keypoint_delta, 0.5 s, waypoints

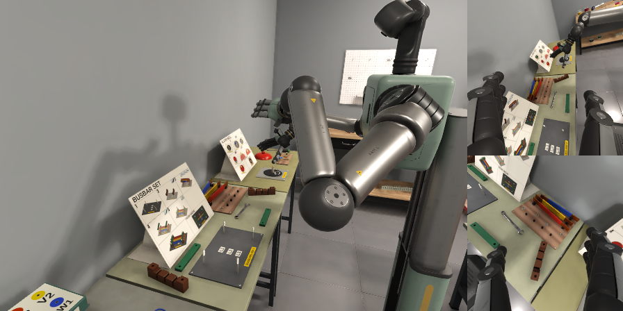R 194 450 1434, -74 66 -13, -39 -26 88, 126, tips 0 -75 145, 23 74 147, 0 74 147, -23 74 147. L 149 167 952, -7 37 93, 90 42 -10, 126, tips 0 76 145, 23 -74 147, 0 -74 147, -23 -74 147. Base. Camera 1548, 0 31 95, 100 -1 0

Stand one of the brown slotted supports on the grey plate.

R531533508461463494543544527i500500500m500500500r500500500 L500500500500500500500500500 B500500500
